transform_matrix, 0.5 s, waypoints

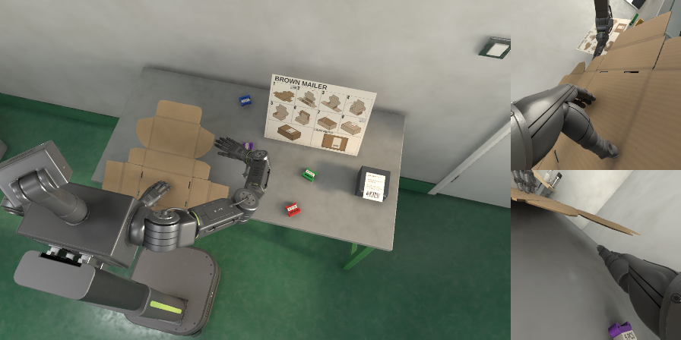R 546 -234 799, 15 39 -91, 34 85 41, 25, tips 47 87 62, 22 121 81, 4 129 86, -15 122 82, -33 101 74. L 305 1 796, 51 -1 -86, -74 50 -45, 81, tips 13 8 103, 18 -89 104, 4 -90 105, -11 -90 102, -24 -88 86. Base. Camera -117 -547 2237, 39 12 -91, 24 -97 -3
right matrix: -0.929 0.336 0.153 0.546 0.369 0.845 0.386 -0.234 0.001 0.415 -0.910 0.799; gripper: 0.025; thumb: 0.047 0.087 0.062; index: 0.022 0.121 0.081; middle: 0.004 0.129 0.086; ring: -0.015 0.122 0.082; little: -0.033 0.101 0.074
left matrix: -0.438 -0.742 0.508 0.305 -0.865 0.501 -0.014 0.001 -0.244 -0.446 -0.861 0.796; gripper: 0.081; thumb: 0.013 0.008 0.103; index: 0.018 -0.089 0.104; middle: 0.004 -0.090 0.105; ring: -0.011 -0.090 0.102; little: -0.024 -0.088 0.086
base: 0.000 0.000 0.000

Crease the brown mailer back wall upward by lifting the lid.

right matrix: -0.929 0.338 0.148 0.574 0.369 0.850 0.376 -0.126 0.002 0.404 -0.915 0.795; index: 0.022 0.122 0.080; middle: 0.004 0.128 0.087; ring: -0.015 0.122 0.081; little: -0.033 0.103 0.072
left matrix: -0.438 -0.741 0.509 0.305 -0.866 0.499 -0.019 0.001 -0.240 -0.449 -0.861 0.795; thumb: 0.013 0.006 0.104; middle: 0.004 -0.091 0.105
